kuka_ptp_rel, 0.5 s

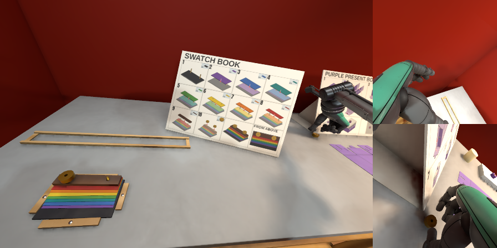R joints 124 74 -97 43 53 -84 72, 476 -795 24, -1 -1 -100, -23 -97 1, 19, tips 17 23 106, 17 71 107, 7 43 74, -10 40 66, -21 39 60. L joints 123 127 -8 129 125 -94 110, 238 329 386, 80 -49 -36, -48 -87 10, 96, tips 15 12 123, 21 -106 124, 4 -106 125, -13 -107 122, -28 -104 102. Torso joints 77. Base. Head -20 14. Camera 257 -32 308, 75 -33 -57, -32 -94 13

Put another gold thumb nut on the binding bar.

R: PTP_REL {A1 3.22, A2 1.77, A3 -8.63, A4 2.34, A5 4.12, A6 2.75, A7 2.49}
R: GRIP(11.7)
R: SET_thumb({thumb_x 0.1, thumb_y 4.3, thumb_z 0.0})
R: SET_index({index_x 0.0, index_y -6.3, index_z 0.1})
L: PTP_REL {A1 -0.48, A2 -0.01, A3 0.67, A4 -0.53, A5 0.10, A6 -0.12, A7 -0.06}
SET_torso({t1 -1.9})
